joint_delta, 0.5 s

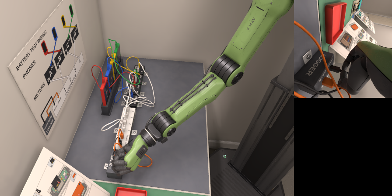R joints 18 4 56 -5 -71, 659 -239 77, 67 -61 -43, 67 74 -2, 0, tips 17 37 106, 19 54 107, 7 44 69, -10 41 61. Torso joints 876. Base. Camera 807 157 824, -41 -55 -73, -80 60 0

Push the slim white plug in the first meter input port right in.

R464487566470489503t501497501i499506501m499500503r500499506 B500500500
